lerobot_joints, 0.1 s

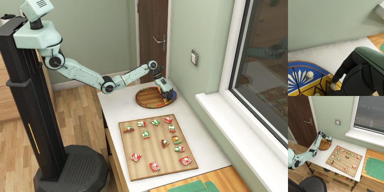R joints -32 41 66 -34 -92 64, 726 270 792, 0 0 -100, 78 -62 0, 11, tips 20 34 149, 22 75 150, 8 53 78, -13 51 70. Torso joints 530. Base. Camera 762 -1345 2025, -10 79 -60, 99 11 -2
{"j1.pos": -31.5, "j2.pos": 40.7, "j3.pos": 66.0, "j4.pos": -34.2, "j5.pos": -91.8, "j6.pos": 64.2, "grip.pos": 9, "thumb_x.pos": 19.7, "thumb_y.pos": 34.2, "thumb_z.pos": 148.6, "index_x.pos": 21.6, "index_y.pos": 74.9, "index_z.pos": 150.0, "middle_x.pos": 8.0, "middle_y.pos": 53.2, "middle_z.pos": 78.0, "ring_x.pos": -13.3, "ring_y.pos": 50.7, "ring_z.pos": 70.3, "t1.pos": 529.5, "forward.pos": 0.0, "left.pos": 0.0, "turn_left.pos": 0.0}

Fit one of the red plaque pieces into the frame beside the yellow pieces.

{"j1.pos": -31.5, "j2.pos": 41.0, "j3.pos": 67.3, "j4.pos": -34.2, "j5.pos": -93.2, "j6.pos": 63.3, "grip.pos": 9, "thumb_x.pos": 19.7, "thumb_y.pos": 35.0, "thumb_z.pos": 148.6, "index_x.pos": 21.4, "index_y.pos": 76.1, "index_z.pos": 150.0, "middle_x.pos": 8.0, "middle_y.pos": 53.4, "middle_z.pos": 83.3, "ring_x.pos": -13.3, "ring_y.pos": 48.7, "ring_z.pos": 77.3, "t1.pos": 529.6, "forward.pos": 0.0, "left.pos": 0.0, "turn_left.pos": 0.0}
